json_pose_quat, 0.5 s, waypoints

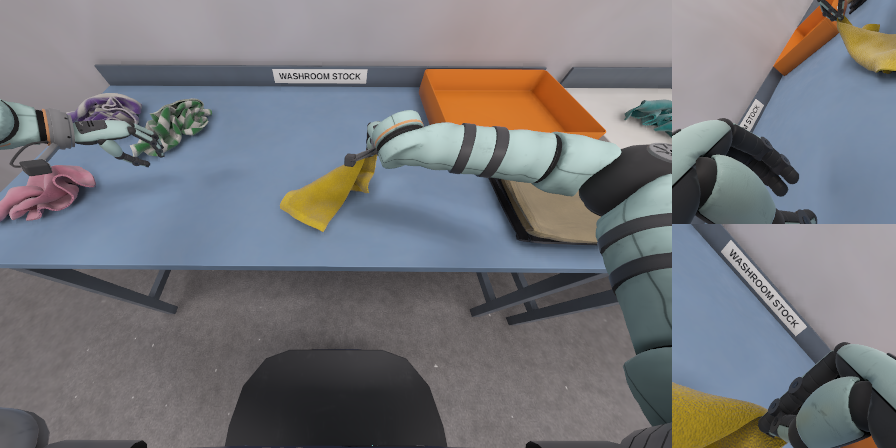R 621 -83 900, 28 1 -96, 96 3 28, 0, tips 10 38 103, 17 34 102, 2 46 106. L 566 407 932, 17 -20 -96, -62 74 -26, 23, tips 13 -21 104, 18 -57 105, 3 -56 105. Base. Head 0 46. Camera 183 2 1275, 53 0 -85, 0 -100 0
{"right": {"position": [0.621, -0.083, 0.900], "rotation": [0.098, 0.690, 0.710, 0.101], "gripper": 0.000, "thumb": [0.010, 0.038, 0.103], "index": [0.017, 0.034, 0.102], "middle": [0.002, 0.046, 0.106]}, "left": {"position": [0.566, 0.407, 0.932], "rotation": [0.047, -0.337, 0.932, -0.125], "gripper": 0.023, "thumb": [0.013, -0.021, 0.104], "index": [0.018, -0.057, 0.105], "middle": [0.003, -0.056, 0.105]}, "base": [0.000, 0.000, 0.000], "head": [0.001, 0.798]}

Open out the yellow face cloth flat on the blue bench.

{"right": {"position": [0.646, -0.121, 0.867], "rotation": [0.100, 0.635, 0.756, 0.121], "thumb": [0.018, 0.071, 0.081], "index": [0.014, 0.016, 0.090], "middle": [0.004, 0.030, 0.098]}, "left": {"thumb": [0.012, -0.021, 0.104], "middle": [0.003, -0.057, 0.105]}}
